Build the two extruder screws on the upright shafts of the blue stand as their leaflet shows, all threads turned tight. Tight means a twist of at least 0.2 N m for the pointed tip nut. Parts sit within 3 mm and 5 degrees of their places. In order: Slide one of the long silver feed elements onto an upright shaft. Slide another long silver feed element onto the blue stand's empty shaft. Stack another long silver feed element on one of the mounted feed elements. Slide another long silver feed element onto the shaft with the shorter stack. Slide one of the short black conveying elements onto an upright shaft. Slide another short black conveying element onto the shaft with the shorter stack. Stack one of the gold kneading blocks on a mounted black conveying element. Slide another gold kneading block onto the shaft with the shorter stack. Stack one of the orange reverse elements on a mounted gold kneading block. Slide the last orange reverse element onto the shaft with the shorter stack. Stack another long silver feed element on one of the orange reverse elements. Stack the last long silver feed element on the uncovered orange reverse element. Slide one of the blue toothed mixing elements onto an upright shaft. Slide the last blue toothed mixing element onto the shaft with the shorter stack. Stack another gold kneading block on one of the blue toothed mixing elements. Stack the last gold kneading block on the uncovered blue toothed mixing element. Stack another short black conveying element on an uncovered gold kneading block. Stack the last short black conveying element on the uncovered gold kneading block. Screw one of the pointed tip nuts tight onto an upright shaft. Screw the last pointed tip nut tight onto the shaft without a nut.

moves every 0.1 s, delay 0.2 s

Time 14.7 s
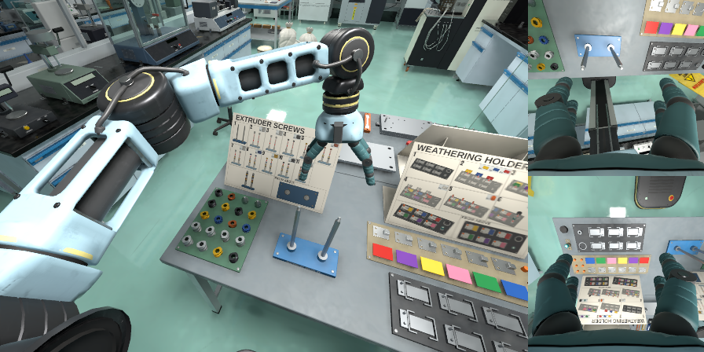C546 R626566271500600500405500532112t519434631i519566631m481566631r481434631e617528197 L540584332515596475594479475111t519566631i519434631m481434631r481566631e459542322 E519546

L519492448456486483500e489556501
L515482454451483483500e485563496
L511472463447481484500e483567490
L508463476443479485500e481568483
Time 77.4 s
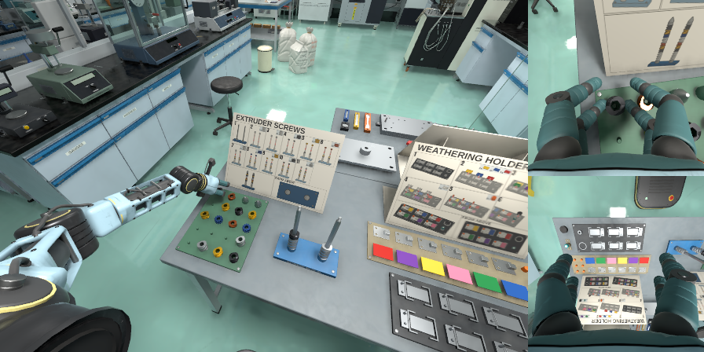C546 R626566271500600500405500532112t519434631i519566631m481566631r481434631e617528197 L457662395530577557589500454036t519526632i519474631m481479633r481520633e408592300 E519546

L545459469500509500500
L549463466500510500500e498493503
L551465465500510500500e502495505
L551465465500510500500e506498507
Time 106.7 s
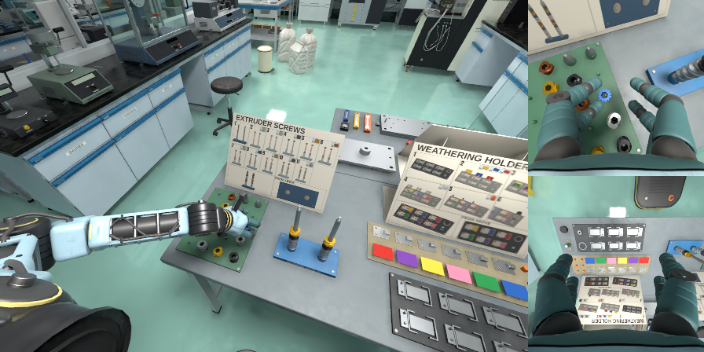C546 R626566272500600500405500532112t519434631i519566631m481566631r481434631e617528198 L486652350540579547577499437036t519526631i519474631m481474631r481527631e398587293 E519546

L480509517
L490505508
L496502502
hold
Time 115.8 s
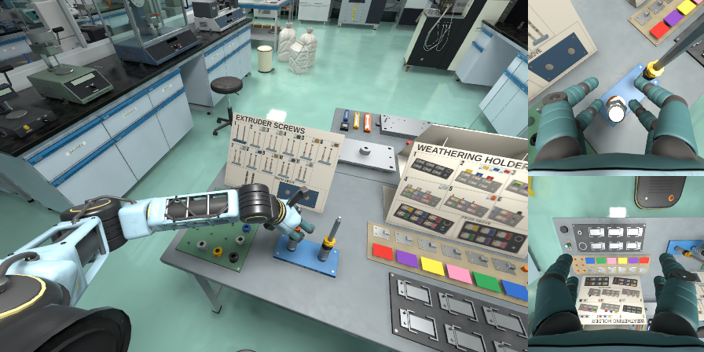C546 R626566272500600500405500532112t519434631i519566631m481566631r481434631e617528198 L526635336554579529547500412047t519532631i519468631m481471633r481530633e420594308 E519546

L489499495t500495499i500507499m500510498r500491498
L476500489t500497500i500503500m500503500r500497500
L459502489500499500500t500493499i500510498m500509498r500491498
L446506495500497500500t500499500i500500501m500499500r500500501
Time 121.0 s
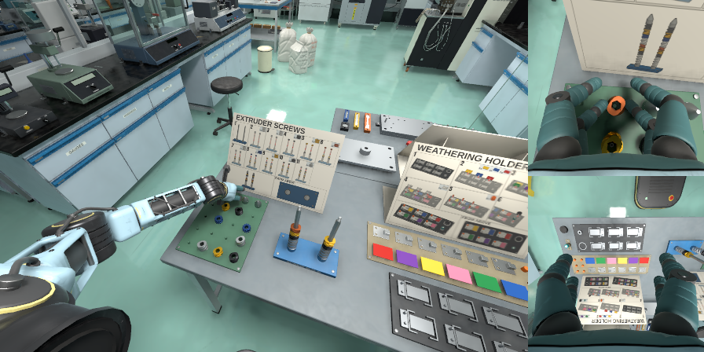C546 R626566272500600500405500532112t519434631i519566631m481566631r481434631e617528197 L469666391517577562596500473036t519527631i519474631m481480633r481521633e415596302 E519546

L521454483500509500500
L533453474500514500500
L541455468500517500500
L545457466500518500500e497488506
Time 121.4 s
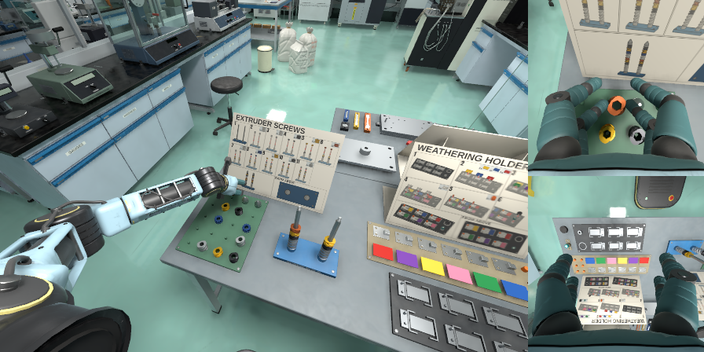C546 R626566271500600500405500532112t519434631i519566631m481566631r481434631e617528197 L473654388520577561595500469036t519527631i519474631m481481633r481522633e410592302 E519546

L546458465500518500500e502489509
L547459464500518500500e505491510
L547459463499518500500
L547459463499518500500
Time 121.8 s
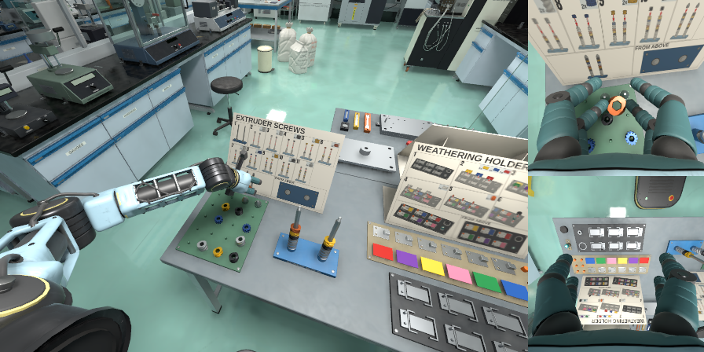C546 R626566272500600500405500532112t519434631i519566631m481566631r481434631e617528197 L489638377532576556586500449036t519527631i519474631m481481633r481522633e408588304 E519546

L546459463500518500500
L547459463500518499500
L547459463500518499500
L547461462500518499500e530494518
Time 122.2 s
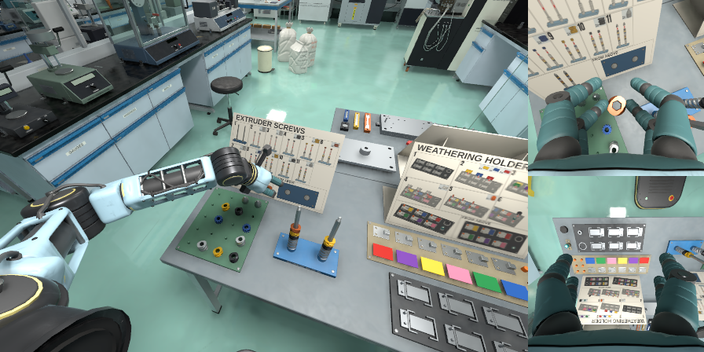C546 R626566272500600500405500532112t519434631i519566631m481566631r481434631e617528197 L507624363543577547573501432036t519527631i519474631m481481633r481522633e412586308 E519546

L548467460500518500500e534494518
L550474458499517500500e538497516
L551483455499517500500e541501513
L550490454500517499500e542502509
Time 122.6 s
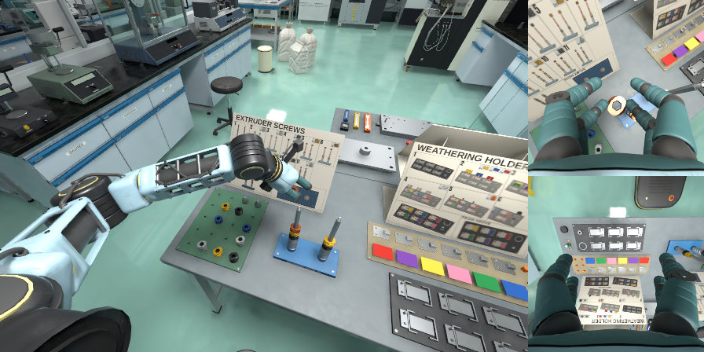C546 R626566272500600500405500532112t519434631i519566631m481566631r481434631e617528197 L524610349553576537556501417036t519527631i519474631m481481633r481522633e422584314 E519546

L543495459500515499500
L533498467500512499500
L520499479
L510500488
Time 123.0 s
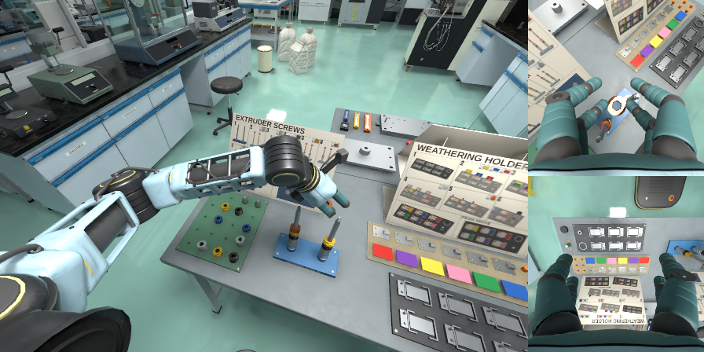C546 R626566271500600500405500532112t519434631i519566631m481566631r481434631e617528197 L543606333559577525538501408036t519527631i519474631m481481633r481522633e437585318 E519546

hold
hold
hold
hold
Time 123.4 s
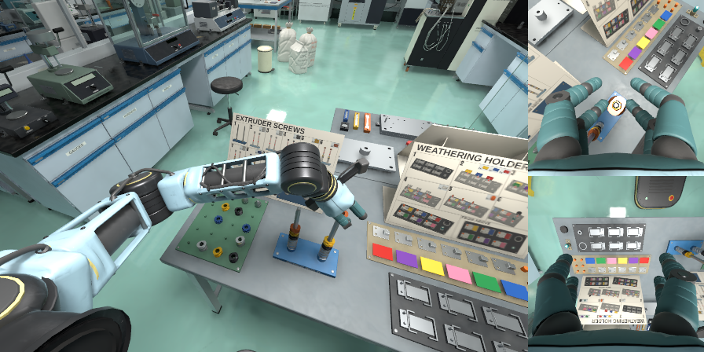C546 R626566272500600500405500532112t519434631i519566631m481566631r481434631e617528197 L549606328561577521533500406036t519527631i519474631m481481633r481522633e442586318 E519546

hold
hold
L498499499
L497499499
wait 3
L499502500500501500500
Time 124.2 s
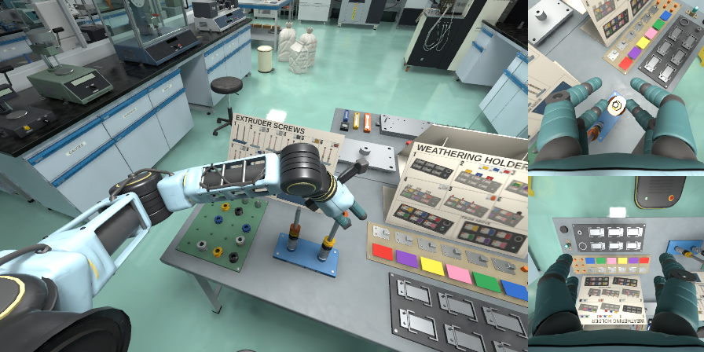C546 R626566272500600500405500532112t519434631i519566631m481566631r481434631e617529197 L549606328561576521533500406036t519527631i519474631m481481633r481522633e442586318 E519546

L500506501500502500500
L500510501
L499511501
L498512500
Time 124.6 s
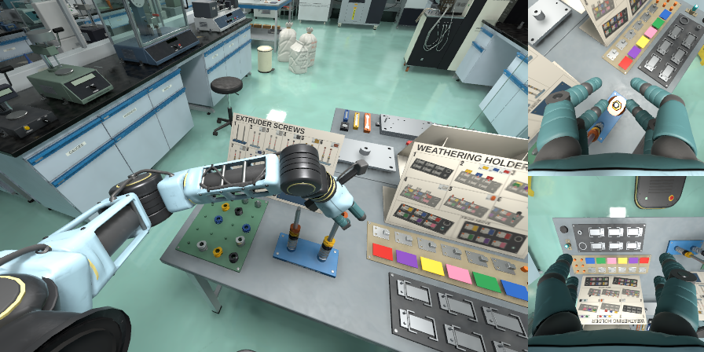C546 R626566272500600500405500532112t519434631i519566631m481566631r481434631e617529197 L549607328561577520531500405036t519527631i519474631m481481633r481522633e442586318 E519546

L498513499
L498513499500498500500
L499514499500495500500
L499519500
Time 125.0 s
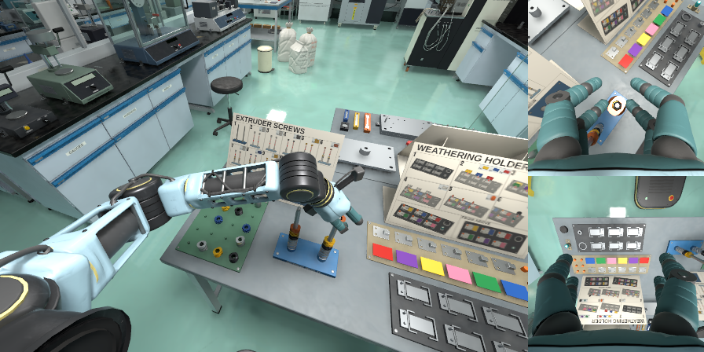C546 R626566272500600500405500532112t519434631i519566631m481566631r481434631e617529197 L549612328561576520531500405036t519527631i519474631m481481633r481522633e441588317 E519546

L499526499
L498539499e496512492
L498550499e495515490
L498544500
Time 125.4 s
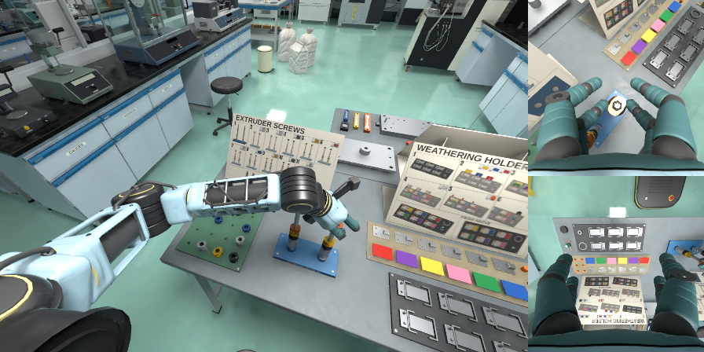C546 R626566272500600500405500532112t519434631i519566631m481566631r481434631e617529197 L549620328560577523535500406036t519527631i519474631m481481633r481522633e441591315 E519546

L498530500
L498515499
L499507499
hold
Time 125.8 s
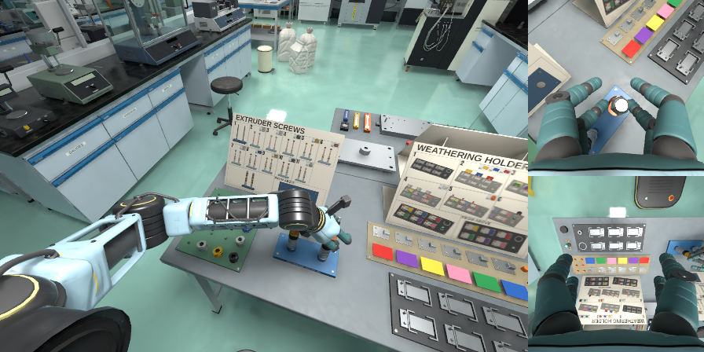C546 R626566272500600500405500532112t519434631i519566631m481566631r481434631e617528197 L549635328560577522535500406036t519527631i519474631m481482632r481522633e439596312 E519546

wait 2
Lm500502499r500495499
Lm500501500r500501500
Lt500502500i500498500m500498500r500502500
Lt500505500i500495500m500496500r500504500
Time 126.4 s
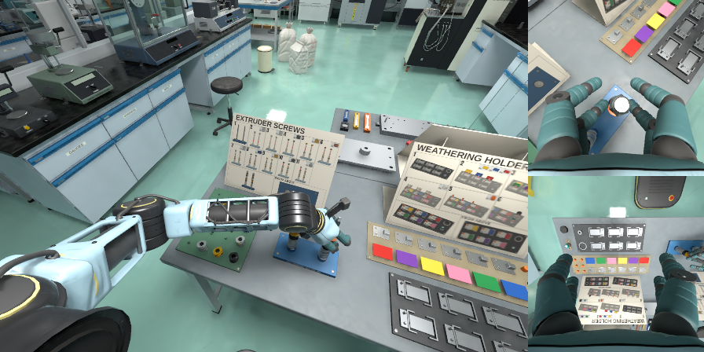C546 R626566272500600500405500532112t519434631i519566631m481566631r481434631e617528198 L549636328560577522535500406036t519527631i519474631m481481633r481522633e439597311 E519546

Lt500506500i500493500m500488499r500511498
Lt500502500i500498500m500488499r500509498
Lm500492499r500505498
Li500501500m500497499r500500499
Lm500500499
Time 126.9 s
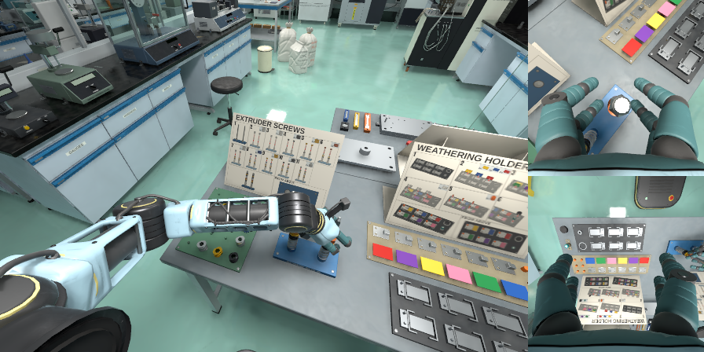C546 R626566272500600500405500532112t519434631i519566631m481566631r481434631e617528197 L549636328560577523535500406046t519532631i519469631m481472632r481531632e439597311 E519546

hold
Lr500499500
L499499499
L499498498
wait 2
L499499499
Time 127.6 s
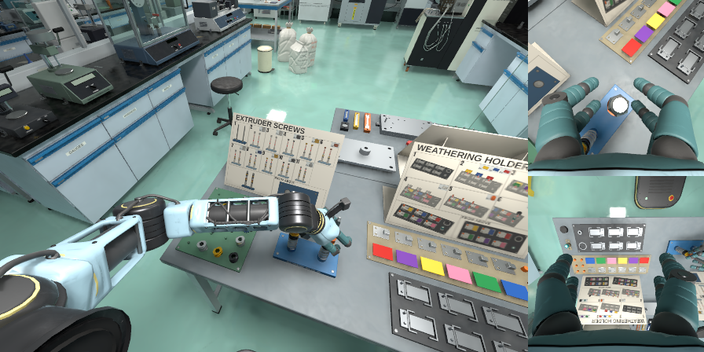C546 R626566272500600500405500532112t519434631i519566631m481566631r481434631e617528197 L549635328560577523535500406045t519531631i519469631m481469631r481531631e439597311 E519546

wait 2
L489490495500498500500t500498500i500504500m500504500r500495499
L478484489500495500500t500490498i500516497m500516497r500483496
L464493476500492501500t500496499i500506499m500506499r500494499
L454510464499490501500t500487497i500518495m500518495r500482495e464508484
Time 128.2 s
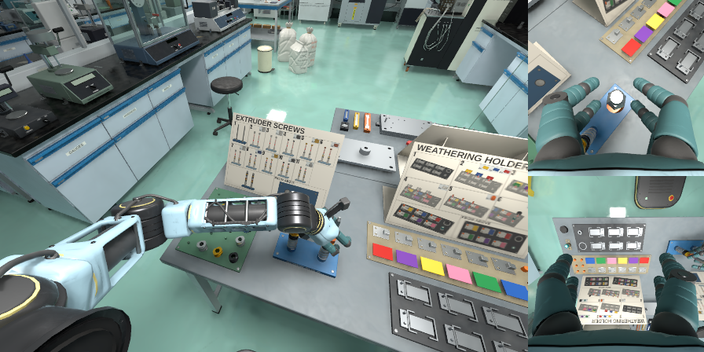C546 R626566272500600500405500532112t519434631i519566631m481566631r481434631e617528197 L547634327560577523537500407042t519530631i519471631m481471631r481528631e438597311 E519546

L445524462499489501500t500502501i500495501m500495501r500506501e456509477
L440529468499488501500m500493502r500507502e450504474
L435528485499488502500
L431523501498488502500
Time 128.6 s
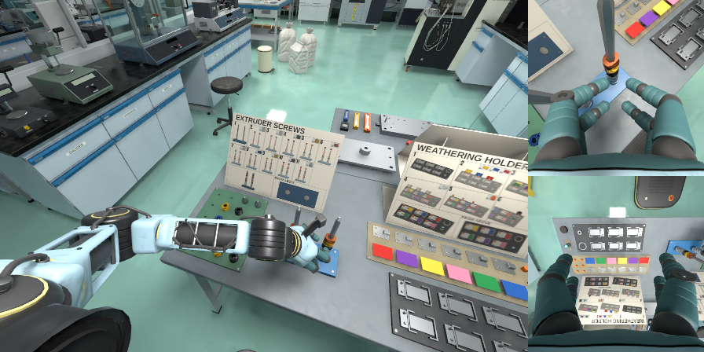C546 R626566272500600500405500532112t519434631i519566631m481566631r481434631e617528198 L530637316556577530548500412025t519522630i519481629m481481629r481519629e426599306 E519546

L429518515498489502500
L429514522499489502500
L429511526499488502500r500501500e453455481
L430510527499488501500e461452482
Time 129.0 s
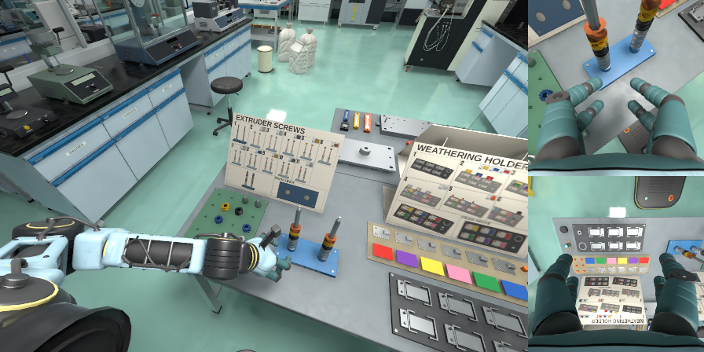C546 R626566272500600500405500532112t519434631i519566631m481566631r481434631e617528198 L506645317550579537560499420035t519526631i519474631m481474631r481526631e405594297 E519546

L430510527499488501500e467451482
L430511526500489502500
L430511527500489502500
L432512526499489502500
